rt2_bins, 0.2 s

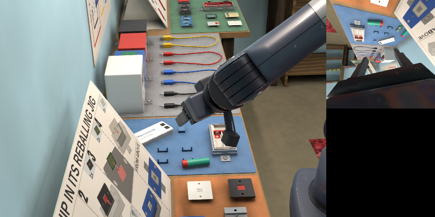R 386 -23 173, 34 -64 -69, 81 57 -13, 77. Camera 349 830 695, 11 -85 -51, -99 -11 -4

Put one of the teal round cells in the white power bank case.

0 133 114 98 166 143 95 77
